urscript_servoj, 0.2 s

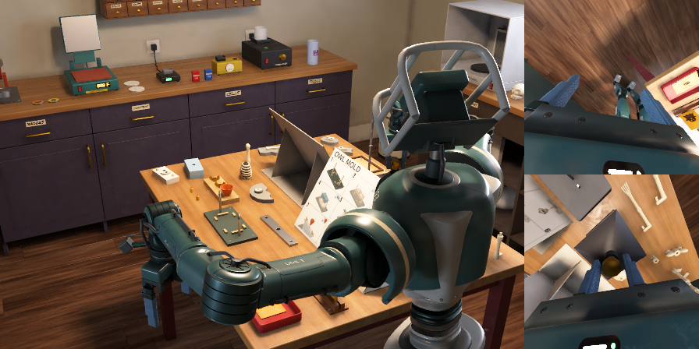R joints 84 75 -84 62 -93 90 -143, 438 -610 201, -1 -1 -100, -76 -65 1, 39. L joints -18 106 18 109 104 -85 38, 379 426 266, 0 0 -100, 26 -97 0, 110. Torso joints 503. Base. Camera -427 1039 1053, 60 -67 -44, -75 -66 -1
servoj([1.4665, 1.3039, -1.4578, 1.0879, -1.6163, 1.5714, -2.5005]) # right
rq_move(165) # right
servoj([-0.3200, 1.8427, 0.3202, 1.8984, 1.8126, -1.4754, 0.6659]) # left
rq_move(0) # left
set_torso([0.503])
set_base([0.000, 0.000, 0.0000])

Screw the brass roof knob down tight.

servoj([1.4647, 1.3028, -1.4548, 1.0862, -1.6171, 1.5735, -2.4141]) # right
rq_move(255) # right
set_base([0.000, 0.000, -0.0001])
